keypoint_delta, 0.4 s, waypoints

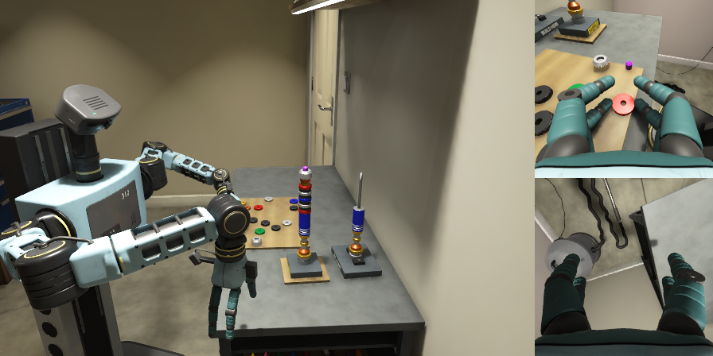R -81 550 658, 0 100 0, 31 0 95, 112, tips 19 -66 131, 19 66 131, -19 66 131, -19 -66 131. L -119 623 1155, 28 43 -86, -95 1 -31, 23, tips 19 20 130, 19 -19 130, -19 -24 131, -19 23 131. Base. Camera 658, -1 36 93, 100 2 0

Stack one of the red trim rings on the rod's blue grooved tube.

R500500500 L507476497495499498504500502t500501500i500500500m500505499r500496499 B500500500
